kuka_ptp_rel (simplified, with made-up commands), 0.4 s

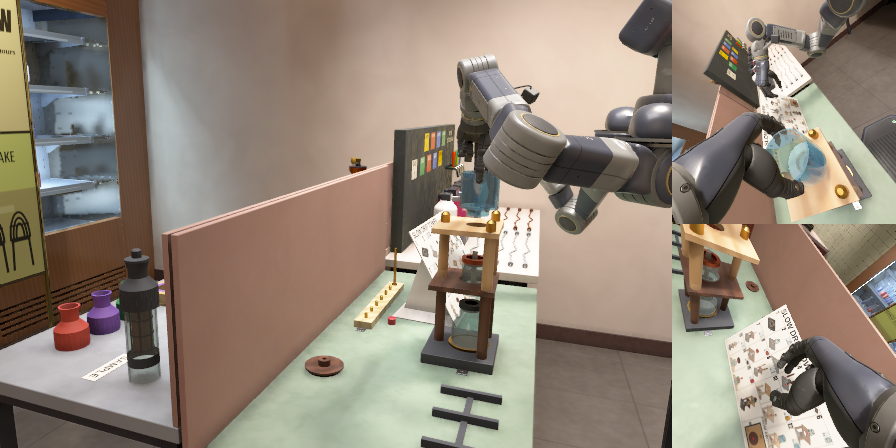R joints 69 54 -44 110 76 -104 -20, 417 -296 293, 0 0 -100, 76 65 0, 35, tips 15 22 125, 24 72 125, 6 71 126, -10 40 65, -21 40 59. L joints 43 101 -61 100 120 -81 -20, 386 57 427, 0 0 -100, -8 100 0, 77, tips 15 -1 125, 24 -94 126, 6 -93 125, -10 -43 56, -22 -42 51. Torso joints 560. Base. Camera 262 1254 559, 35 -91 -21, -93 -36 1

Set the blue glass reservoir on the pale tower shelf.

L: PTP_REL {A1 0.21, A2 -0.56, A3 -0.33, A4 0.73, A5 -0.47, A6 0.40, A7 0.09}
L: GRIP(62.3)
L: SET_thumb({thumb_x 0.6, thumb_y 1.2, thumb_z -0.1})
